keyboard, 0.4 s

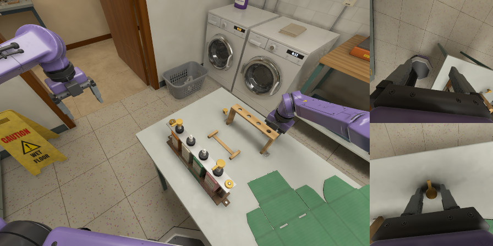R 407 634 439, 0 100 0, 64 0 -76, 44. L -342 394 389, 0 100 0, 69 0 72, 94. Base. Camera 650, 0 78 62, 100 0 0

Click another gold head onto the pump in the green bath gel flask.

R> x30
